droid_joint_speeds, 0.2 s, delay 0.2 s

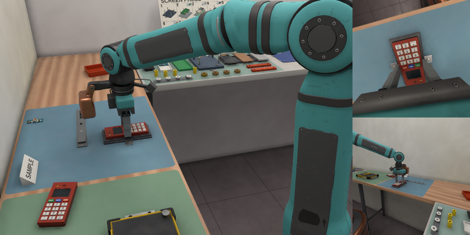R joints 28 1 111 0 68 -54, 577 -277 848, 0 0 -100, -44 90 0, 56. Camera 267 543 1372, 16 -86 -49, -98 -18 0

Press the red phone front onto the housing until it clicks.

[0.00, -0.01, -0.02, 0.00, 0.03, 0.00, 0.54]
